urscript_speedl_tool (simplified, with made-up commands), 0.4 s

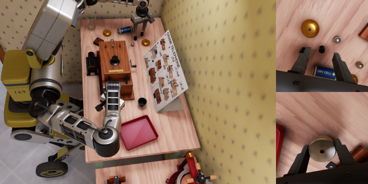R -22 1077 599, -1 100 0, -86 -1 50, 52. L 111 1002 1129, 0 100 0, -89 0 -45, 47. Base. Camera 1844, 8 83 56, 99 -10 0

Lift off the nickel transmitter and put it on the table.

right: speedl(in_tool([0.000, 0.000, 0.029, 0.02, 0.00, 0.00]), a=5)
right: rq_move(92)
left: speedl(in_tool([0.000, 0.000, 0.000, 0.00, 0.00, 0.00]), a=5)
left: rq_move(145)
set_base([0.000, 0.000, 0.000])
